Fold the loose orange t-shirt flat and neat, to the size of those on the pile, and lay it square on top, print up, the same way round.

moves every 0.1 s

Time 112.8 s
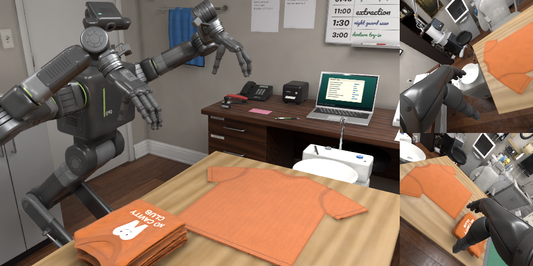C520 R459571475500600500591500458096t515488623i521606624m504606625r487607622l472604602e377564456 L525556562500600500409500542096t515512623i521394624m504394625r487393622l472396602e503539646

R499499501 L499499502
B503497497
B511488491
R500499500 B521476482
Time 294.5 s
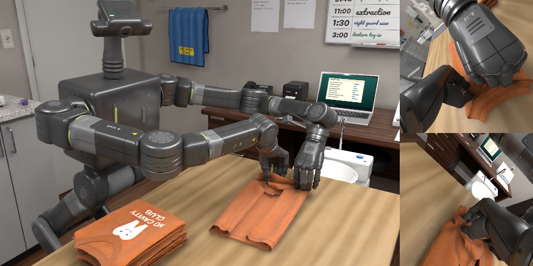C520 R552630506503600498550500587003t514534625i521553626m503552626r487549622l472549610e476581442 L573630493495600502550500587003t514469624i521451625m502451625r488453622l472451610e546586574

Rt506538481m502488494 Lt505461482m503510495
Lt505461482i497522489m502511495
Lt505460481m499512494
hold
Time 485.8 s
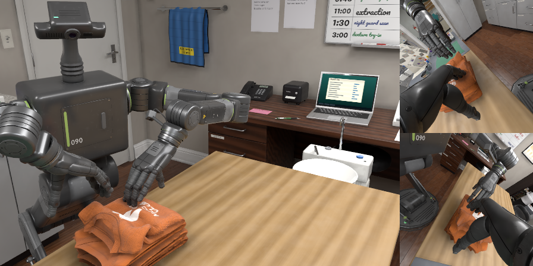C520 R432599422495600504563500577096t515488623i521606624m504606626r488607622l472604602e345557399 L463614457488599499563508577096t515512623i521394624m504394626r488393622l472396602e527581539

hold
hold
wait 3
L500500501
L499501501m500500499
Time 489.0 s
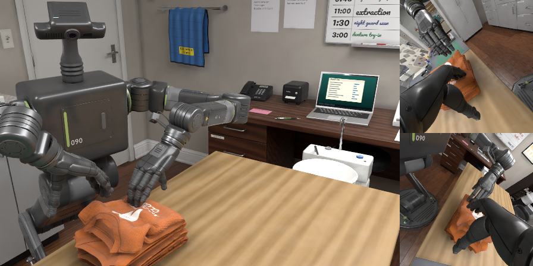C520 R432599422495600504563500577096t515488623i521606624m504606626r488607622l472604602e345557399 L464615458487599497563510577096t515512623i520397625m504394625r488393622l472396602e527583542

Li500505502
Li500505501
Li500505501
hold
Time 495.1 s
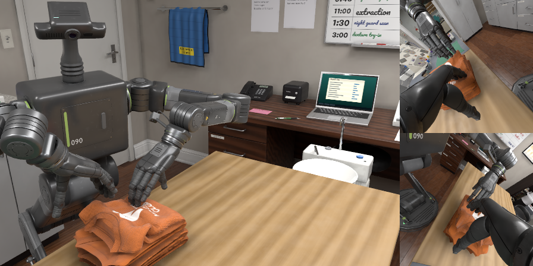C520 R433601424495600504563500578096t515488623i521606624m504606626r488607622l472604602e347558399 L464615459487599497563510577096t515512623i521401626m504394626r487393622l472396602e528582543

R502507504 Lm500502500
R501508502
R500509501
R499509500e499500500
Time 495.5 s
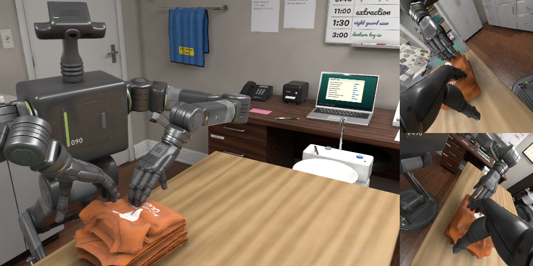C520 R434605425495600505563500578096t515488623i521606624m504606626r488607622l472604602e347559399 L464615459487599497563510577096t515512623i521401626m504394625r487393622l472396602e527582543

R498509499
R497509498
R496509497
R495508496 Lm500501501
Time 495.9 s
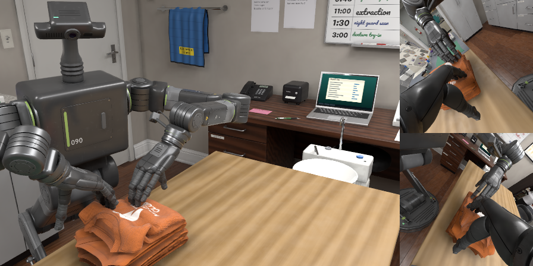C520 R433608424495600505563499577096t515488623i521606624m504606626r488607622l472604602e346560399 L464615459487599497563510577096t515512623i521401626m504394625r487393622l472396602e527582543

R495506495
R495505495
R495504495
R495503494
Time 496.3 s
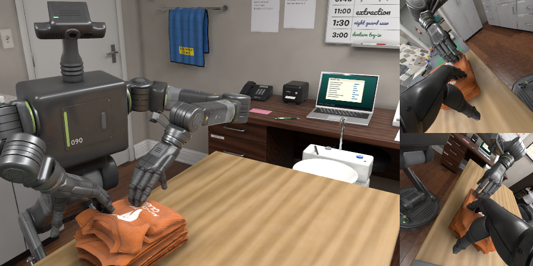C520 R431611422495600505563499577096t515488623i521606624m504607625r488607621l472604602e344562399 L464615459487599497563510577096t515512623i521401626m504394626r487393622l472396602e527582543

R495502494
R495502495m500498500
R495501496 Lm500502500
R495501496m500496500r500498501
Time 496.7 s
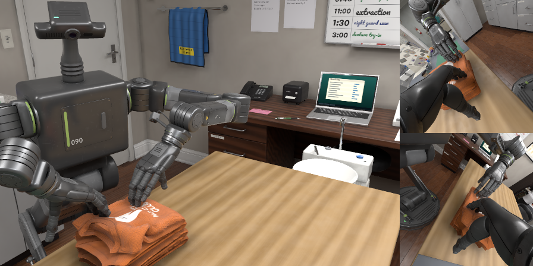C520 R429612419495600505563499578096t515488623i521606624m504610625r488608621l472604602e342563399 L464615459487599497563510577096t515512623i521401626m504393625r487393622l472396602e527582543

Rm500495501
Rm499494501r500497501
Lr500500499
Rm500493501r500496501 Li501504501
hold
Rm500493502
Rm500493502 Li500504501r500500501
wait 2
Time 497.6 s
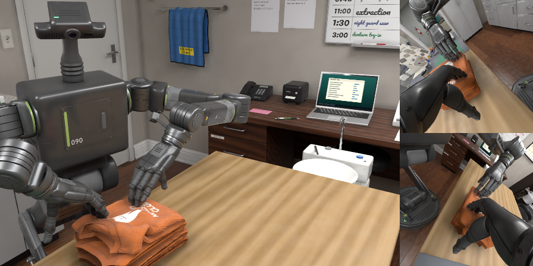C520 R429612419496600505563499578096t515488623i521606624m504607625r488607622l472604602e342563399 L464615459487599497563510577096t515512623i521401626m504393625r487393621l472396602e527582543

R499501499r499497501
R499500499499501502500m500493501
R499495500 Lm499503501
R500491500 Li500503501
R500488500 Li500503500
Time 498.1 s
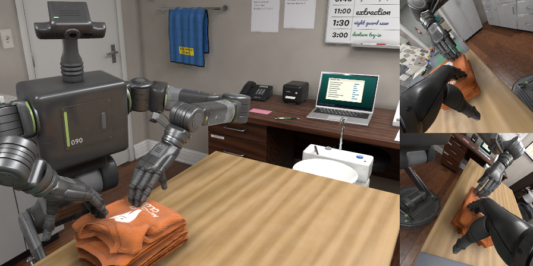C520 R429611418495600505564500577096t515488623i521606624m504604626r487605622l472604602e342562399 L464615459487599497563510577096t515512623i521401626m504393625r488393622l472396602e527582543

R500487501499500501500r500499500 Lm500503501
R499487500m500499501r501502499 Li500502500
R497488498501500499500m500503500
R494488494502501497500m500505499
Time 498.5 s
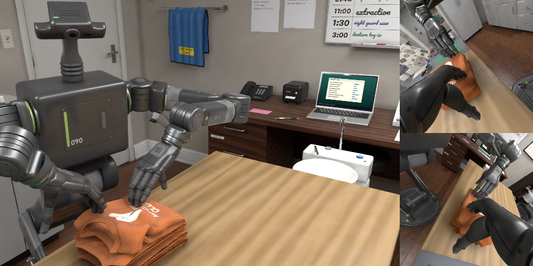C520 R428606418494600505563500577096t515488623i521606624m504602626r488606622l472604602e342561400 L464615459487599497563510577096t515512623i521401626m504394625r488393622l472396602e527582543

R490488490502501497500r500501500e488498503 Li500503501
R487490486502500497500m500503499 Li500504501
R486492484503500497500
R487495484503500497500
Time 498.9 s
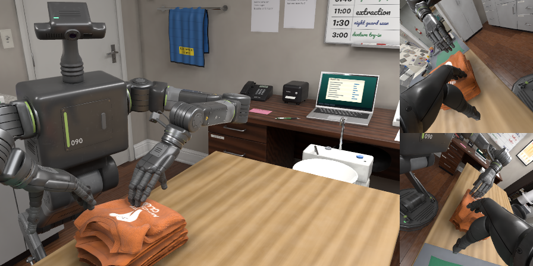C520 R424602413499600508564495577096t515488623i521606624m504606625r488607622l472604602e336562401 L464615459487599497563510577096t515512623i521402626m504394625r488393622l472396602e528583543

R487498486502500497500
R487499487501500497500
R487499487501500497500 Lm500502500
R488500486502500497500
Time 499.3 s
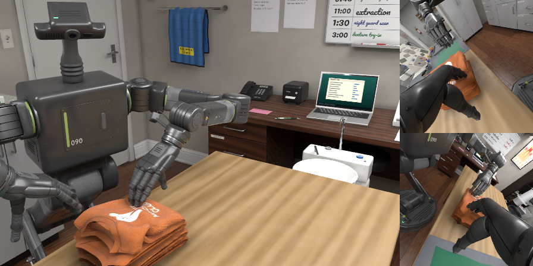C520 R418602406504599511564489576096t515488623i521606624m504606625r488607622l472604602e332564403 L464615459487599497563510577096t515512623i521402626m504394625r488393622l472396602e528583543

R488500486502500497500
R488501487501500497500 Li500504501
R488501488501500498500
R489502488501500498500
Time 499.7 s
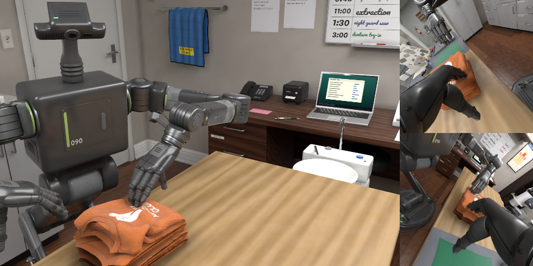C520 R414603401508599513563485576096t515488623i521606624m504606625r488607622l472604602e328566404 L464615459487599497563510577096t515512623i521402626m504394625r488393622l472396602e528583543

R490502488501500498500
R490503489501500498500 Lm500501501
R491503491501501498500 Lr500500499
R492502492e496499502 Li500503501
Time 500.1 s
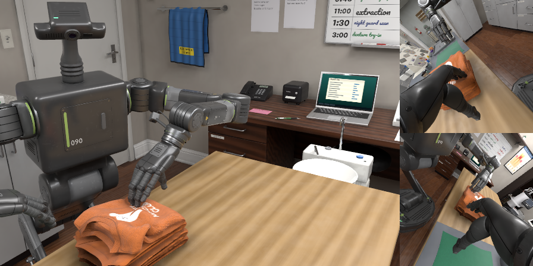C520 R410604396511598515563481576096t515488623i521606624m504606625r488607622l472604602e326568405 L464615459487599497563510577096t515512623i521402626m504394625r488393622l472396602e528583543

R494502494500500499500
R497500497 Li500502500
R499500500 Lr500500501
Li500501500
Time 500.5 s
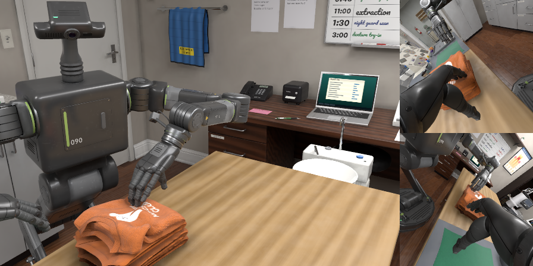C520 R408605394512598515563481576096t515488623i521606624m504606625r488607622l472604602e325567406 L464615459487599497563510577096t515512623i521402626m504394626r488393621l472396602e527582543

Li500501500
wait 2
Rt502500500i500501500
Rt525515503i501509496m500505500r500501500 Li500503501
Rt553545494i503520490m500515497r499510496l498503498
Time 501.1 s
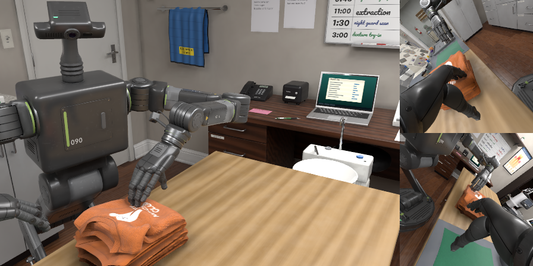C520 R408605394512598515563481575096t521490624i521607624m504607625r488607622l472604602e325567406 L464615459487599497563510577096t515512623i521401626m504394625r488393622l472396602e527582543

Rt558575475i505535476m500529491r497521491l495505496
Rt530589456i505532475m500538481r496525486l492512490 Li500503501
Rt491577456i503518483m501527484r496526482l490519483 Lm500501500
Rm501515488l492516484
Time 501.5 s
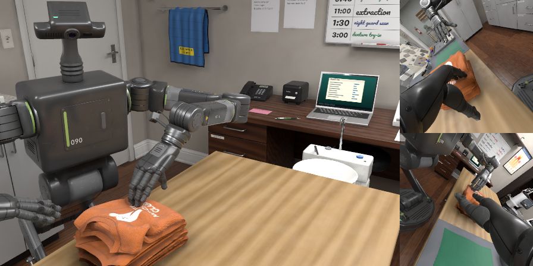C520 R408605394512598515563481575037t570592580i526641600m504648608r483638605l463618592e325567406 L464615459487599497563510577096t515512623i521402626m504394625r488393622l472396602e527582543

Rt486518488i500502497m500507493r499510491l495508491
Rt491505498r499504495l498503496 Li500502500
Rt513487508 Li500501500
Rt518479512m500501499
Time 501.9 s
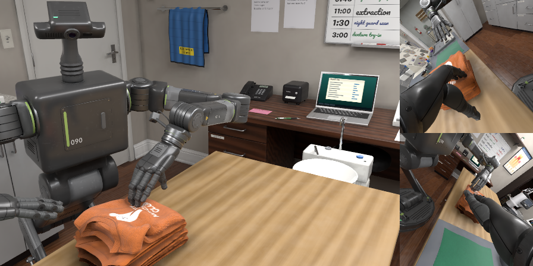C520 R408605394512598515563481575035t565597578i526640601m504653602r482644598l461621588e325567406 L464615459487599497563510577096t515512623i521401626m504394625r488393622l472396602e527582543

Rt521479509 Li500501500
Rt515481507 Li500501500
Rt512483504 Lm499501500
Rt509479507
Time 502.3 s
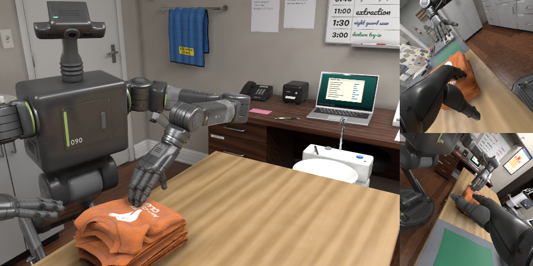C520 R408605394512598515563481576060t585572588i526641601m504654602r482645597l460622587e325567406 L464615459487599497563510577096t515512623i521401626m504394625r488393622l472396602e527582543

Rt508476509
Rt506474508 Li500502501m500501501
Rt504472507 Li500503501
Rt501473507 Lr500500499
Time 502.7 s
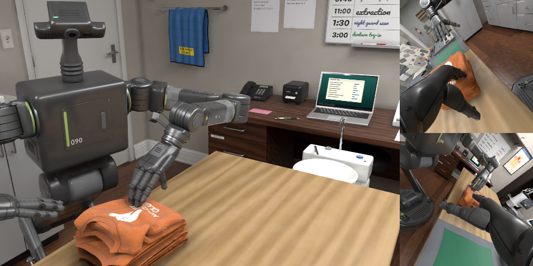C520 R408605394512598515563481576091t592541598i526641601m504654602r482645597l460622587e325567406 L464615459487599497563510577096t515512623i521401626m504393625r488393622l472396602e527582543

Rt500474504
Rt499475503
Rt495478504 Li500502500
Rt494480503 Lr500500501
